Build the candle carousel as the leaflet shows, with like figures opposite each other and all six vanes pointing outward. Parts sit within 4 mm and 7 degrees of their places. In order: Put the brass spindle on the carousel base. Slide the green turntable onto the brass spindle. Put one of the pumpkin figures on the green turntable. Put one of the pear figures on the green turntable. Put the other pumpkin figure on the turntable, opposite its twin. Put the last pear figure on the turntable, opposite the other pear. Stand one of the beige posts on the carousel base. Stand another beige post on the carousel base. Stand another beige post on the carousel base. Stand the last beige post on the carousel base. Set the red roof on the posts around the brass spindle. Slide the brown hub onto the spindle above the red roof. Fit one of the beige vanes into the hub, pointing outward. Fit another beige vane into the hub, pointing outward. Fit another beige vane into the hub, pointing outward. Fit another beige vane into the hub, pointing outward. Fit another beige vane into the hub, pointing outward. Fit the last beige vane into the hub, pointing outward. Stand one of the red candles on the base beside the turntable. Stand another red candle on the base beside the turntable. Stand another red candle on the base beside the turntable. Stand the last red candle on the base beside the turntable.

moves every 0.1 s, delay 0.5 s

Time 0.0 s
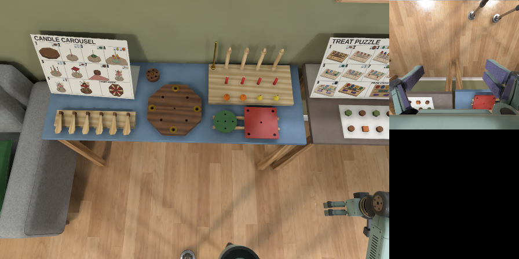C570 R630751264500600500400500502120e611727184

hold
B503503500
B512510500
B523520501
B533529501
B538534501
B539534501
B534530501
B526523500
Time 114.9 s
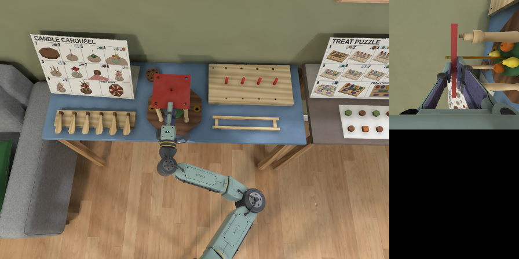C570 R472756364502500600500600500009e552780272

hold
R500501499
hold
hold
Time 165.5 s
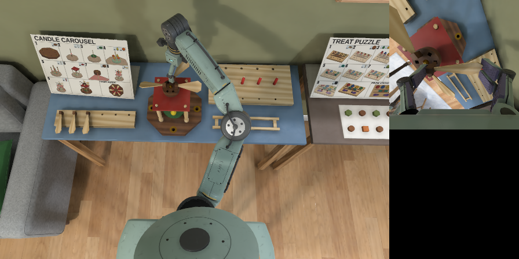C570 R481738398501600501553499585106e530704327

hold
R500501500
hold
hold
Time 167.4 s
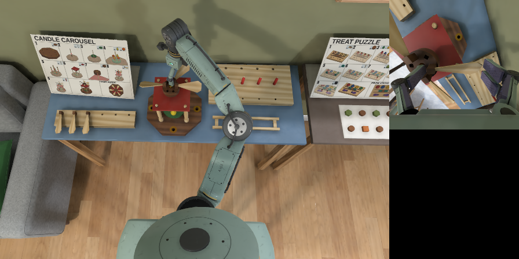C570 R481743398501600501550499587114e532706327

R454498481499479500500e483496504
R447500478499467500506e480500508
R447505478499458500500e479506511
R451508481499453500500e478510513
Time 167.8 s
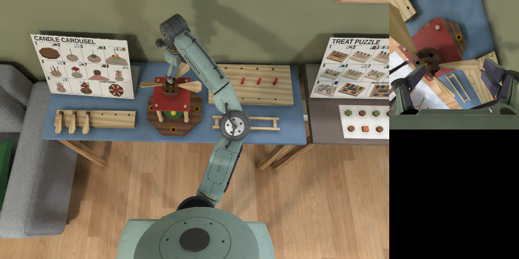C570 R479737397500600501550499587114e528704327

R453512483499450500500e477513514
R454515484498449500500e476514513
R456519485499449500500e475515513
R458521487499450500500e475516512
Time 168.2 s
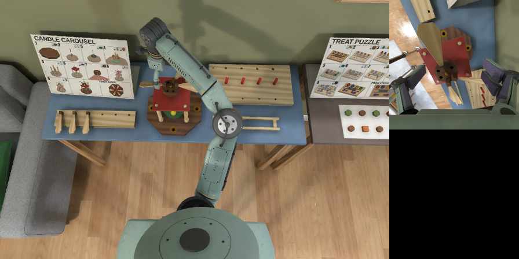C570 R459736389500600500515500599117e520703330

R459523487499450500500e473517512
R460524488499451499500e472517510
R461526489500451499500e472518509
R461526490500452500500e473517507
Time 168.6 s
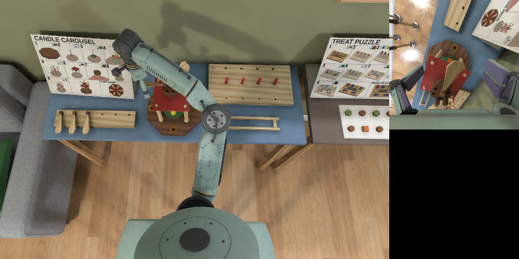C570 R440741381501600499446502584120e509709335

R462526491500452500500e473517506
R461527491500451499500e470517504
R462527491501452499500e472516502
R462527491501452500500e473517501
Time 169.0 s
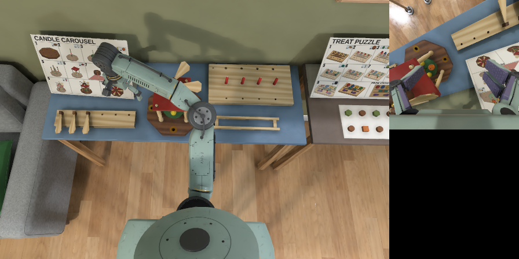C570 R423751376504600499403504525120e497716340

R462527491501452500500e473517500
R461528491501453500500e473515498
R457529491501455500500
R455531492501460500500
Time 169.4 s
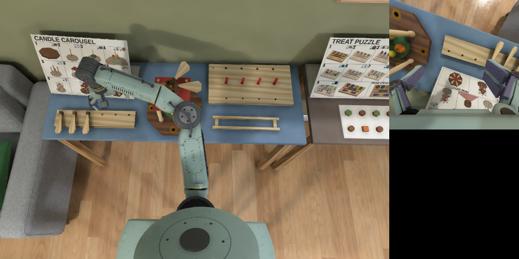C570 R406762371505600501410505456120e485724341

R455531492501469500500
R460528493501481501500
R473519494501491501500
R484511497
